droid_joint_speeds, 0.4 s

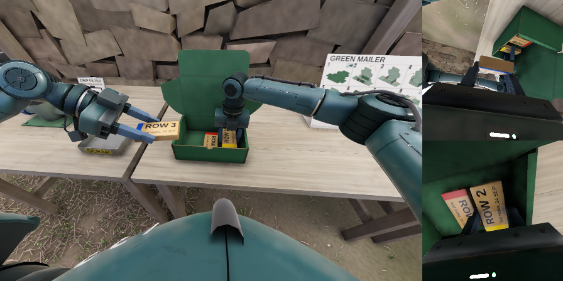R joints 88 16 -90 80 88 -89 64, 500 -34 823, 0 -1 -100, 1 -100 1, 54. L joints 57 80 -45 127 126 -60 139, 363 174 975, 14 -80 -58, 99 17 0, 54. Torso joints 274. Base. Head 4 45. Camera 110 6 1204, 70 5 -71, 8 -100 0

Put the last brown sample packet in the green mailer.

[-0.08, -0.01, -0.04, -0.02, -0.06, 0.07, -0.01, 0.38, 0.00, 0.00, 0.00, 0.00, 0.00, 0.00, 0.00, 0.54, 0.000, 0.000, 0.000, 0.000, 0.00, 0.00]
